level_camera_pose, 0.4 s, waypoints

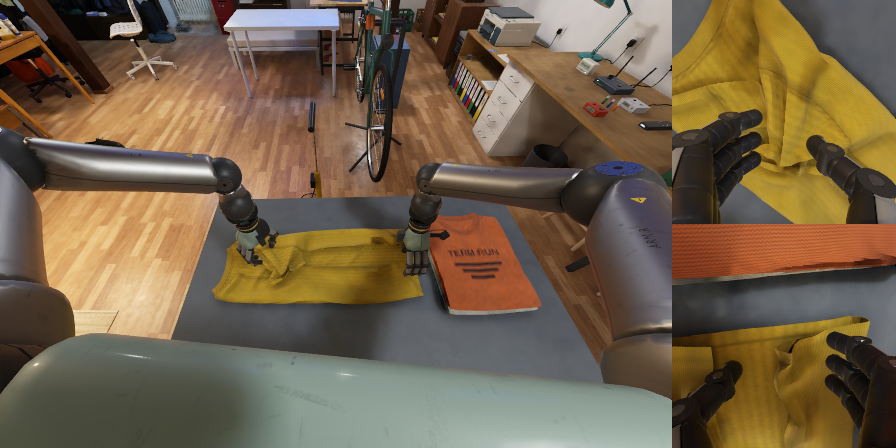R 242 694 337, 1 97 -24, 5 -24 -97, 79, tips 0 -49 145, 23 48 146, 0 48 147, -23 47 147. L -232 646 348, 0 100 0, 72 0 70, 42, tips 0 31 145, 23 -29 146, 0 -29 146, -23 -29 146. Base. Head 5 55. Camera 735, 0 82 57, 100 0 0
R560673334501597476505476403079t500500500i500500500m500500500r500500500 L442661337500600500572500570042t500500500i500500500m500500500r500500500 B500500500 E500500

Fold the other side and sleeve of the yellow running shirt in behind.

R561673334501597477505477403080 L441672338500600500572500570042i500499500 B500500499 E500499
